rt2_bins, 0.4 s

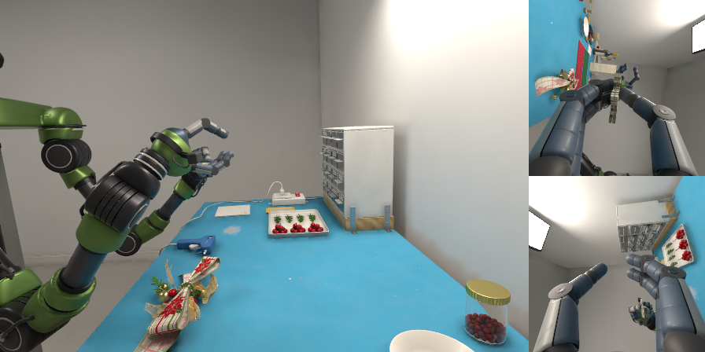R 705 -173 331, 70 72 4, 2 3 -100, 26, tips 0 -22 146, 12 21 147, -12 21 147. L 610 100 262, 45 -89 2, 3 4 100, 1, tips 0 9 144, 12 -9 146, -12 -9 146. Camera 808 -790 364, -3 99 -17, 100 2 -6

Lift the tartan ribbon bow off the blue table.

0 126 134 95 85 163 127 201 128 128 128 128 128 128 128 128 128 128 128 128 128 128 128 254 128 128 128 128 128 128 128 128 128
